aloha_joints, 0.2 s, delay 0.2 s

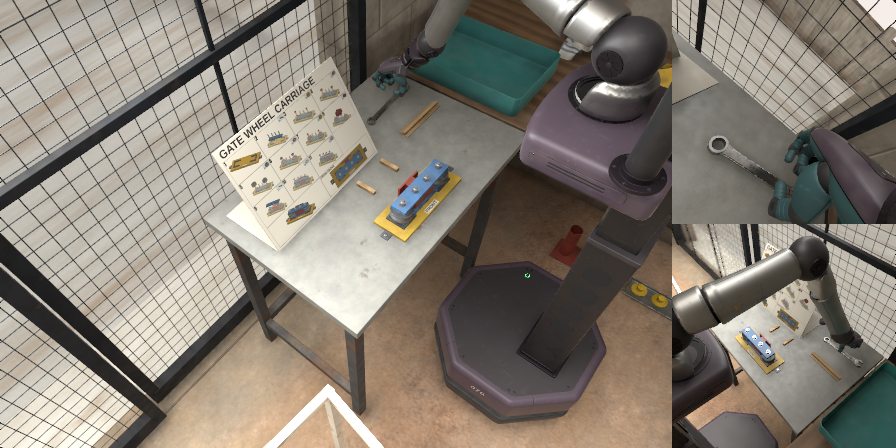R joints 12 79 -6 75 -54 -19 42, 650 -110 843, 0 0 -100, 100 8 0, 15, tips 17 26 106, 17 68 108, 7 43 74, -10 40 66, -21 39 59. Torso joints 886. Base. Camera -75 898 1883, 42 -42 -81, -76 -65 -6
[0.204, 1.386, -0.104, 1.316, -0.945, -0.330, 0.736, 0.16, 0.017, 0.026, 0.106, 0.017, 0.068, 0.108, 0.007, 0.043, 0.074, -0.010, 0.040, 0.066, -0.021, 0.039, 0.059, 0.886, 0.000, 0.000, 0.000]

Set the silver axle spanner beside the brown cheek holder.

[0.197, 1.406, -0.112, 1.302, -0.925, -0.336, 0.726, 0.16, 0.017, 0.026, 0.106, 0.017, 0.068, 0.108, 0.007, 0.043, 0.074, -0.010, 0.040, 0.065, -0.021, 0.040, 0.059, 0.886, 0.000, 0.000, 0.000]
